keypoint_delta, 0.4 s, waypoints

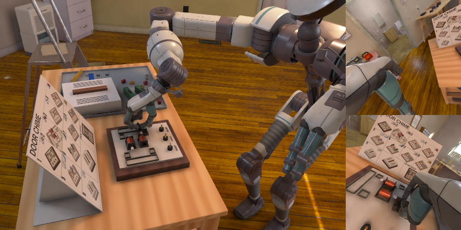R -98 683 882, -6 99 -9, -97 -8 -23, 0, tips 24 46 134, 27 69 136, 9 55 79. L 325 438 494, 0 100 0, 72 0 70, 119, tips 22 14 152, 30 -130 154, 6 -130 154. Base. Camera 732, 3 57 82, 100 -5 0

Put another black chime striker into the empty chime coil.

R502506496504500500495499498t502509496i502490494m500500501 L500500500 B500500500
